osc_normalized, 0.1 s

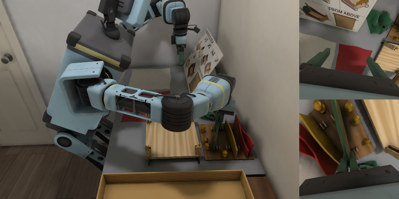R 577 -187 825, 0 0 -100, -94 35 0, 6. L 437 130 1010, -1 1 -100, -1 -100 -1, 110. Base. Camera 318 -961 1527, -4 81 -58, 100 0 -7

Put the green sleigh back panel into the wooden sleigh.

[0.001, 0.000, 0.031, 0.000, 0.000, 0.000, 1.00, 0.000, 0.000, 0.000, 0.000, 0.000, 0.000, -1.00, 0.000, 0.000, 0.000]
